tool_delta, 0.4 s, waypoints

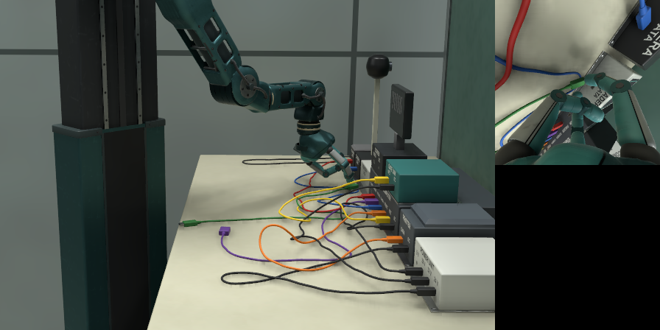R 252 454 1769, 65 76 0, 76 -65 0, 32, tips 0 29 107, 19 11 153, -19 11 152. Base. Camera 480, 0 23 97, 100 -1 0

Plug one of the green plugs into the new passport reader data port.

R494505497500513485499t500500500i500500500m500500500 B500500500
